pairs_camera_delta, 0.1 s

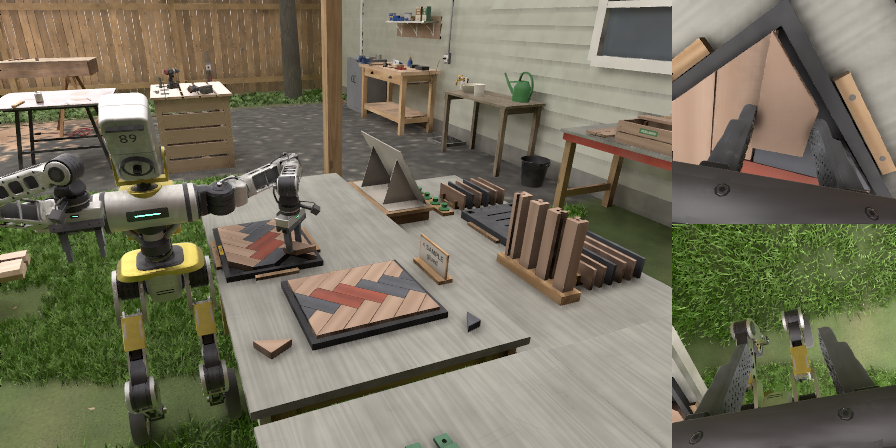R -594 71 1099, 1 91 41, -94 15 -31, 59. L -137 65 1511, 5 87 49, -42 47 -78, 48. Base. Camera 749, -1 -91 -41

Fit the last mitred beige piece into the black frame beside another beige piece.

R: position x=+0 y=+1 z=-1 rotation rx=+0.2 ry=+0.0 rz=+0.1 | L: position x=+0 y=+0 z=-1 rotation rx=+0.2 ry=+0.0 rz=+0.0 grip=-10 | base forward=+2 left=+0 turn_left=+0.0
